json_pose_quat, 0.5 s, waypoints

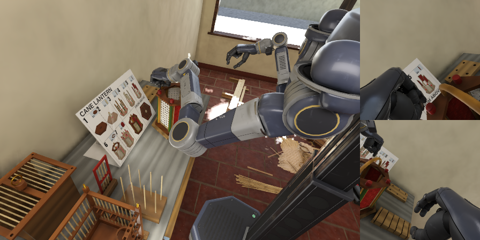R 403 -371 336, 36 8 -93, 91 19 37, 27, tips 15 26 124, 24 67 126, 7 67 125, -10 40 66, -21 39 60. L 637 -40 261, 32 -12 -94, -94 8 -33, 0, tips 21 -44 80, 17 -46 124, 6 -44 74, -10 -40 66, -23 -38 60. Base. Camera 163 606 735, 35 -67 -65, -84 -53 9
{"right": {"position": [0.403, -0.371, 0.336], "rotation": [0.119, 0.619, 0.763, 0.147], "gripper": 0.027, "thumb": [0.015, 0.026, 0.124], "index": [0.024, 0.067, 0.126], "middle": [0.007, 0.067, 0.125], "ring": [-0.010, 0.040, 0.066], "little": [-0.021, 0.039, 0.060]}, "left": {"position": [0.637, -0.040, 0.261], "rotation": [0.080, -0.662, 0.730, -0.151], "gripper": 0.000, "thumb": [0.021, -0.044, 0.080], "index": [0.017, -0.046, 0.124], "middle": [0.006, -0.044, 0.074], "ring": [-0.010, -0.040, 0.066], "little": [-0.023, -0.038, 0.060]}, "base": [0.000, 0.000, 0.000]}

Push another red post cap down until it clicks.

{"right": {"position": [0.401, -0.371, 0.336], "rotation": [0.120, 0.619, 0.762, 0.147], "index": [0.024, 0.068, 0.125], "middle": [0.007, 0.068, 0.125]}, "left": {"position": [0.655, -0.108, 0.296], "rotation": [0.038, -0.670, 0.734, -0.105], "thumb": [0.021, -0.044, 0.081], "index": [0.017, -0.047, 0.124]}}
